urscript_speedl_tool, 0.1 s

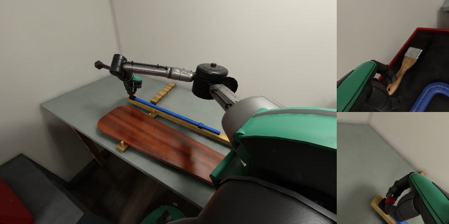R -176 355 544, -6 100 6, 21 -5 98, 10, tips 16 31 124, 24 56 126, 6 57 125, -10 43 56, -22 41 51. L -764 278 -59, 0 100 1, 64 0 -77, 37, tips 15 -21 125, 24 -72 126, 7 -73 125, -10 -40 66, -22 -39 59. Base. Head -39 36. Camera 439, 5 67 74, 100 -8 0

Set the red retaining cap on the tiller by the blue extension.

speedl(in_tool([-0.003, -0.009, 0.013, 0.00, 0.00, 0.00]), a=5) # right
rq_move(255) # right
set_thumb([0.000, 0.000, 0.000]) # right
set_index([0.000, 0.000, 0.000]) # right
set_middle([0.000, 0.000, 0.000]) # right
set_ring([0.000, 0.000, 0.000]) # right
set_little([0.000, 0.000, 0.000]) # right
speedl(in_tool([0.000, 0.000, 0.000, 0.00, 0.00, 0.00]), a=5) # left
rq_move(157) # left
set_thumb([0.000, 0.000, 0.000]) # left
set_index([0.000, 0.000, 0.000]) # left
set_middle([0.000, 0.000, 0.000]) # left
set_ring([0.000, 0.000, 0.000]) # left
set_little([0.000, 0.000, 0.000]) # left
set_base([0.000, 0.000, 0.00])
set_head([0.00, 0.00])
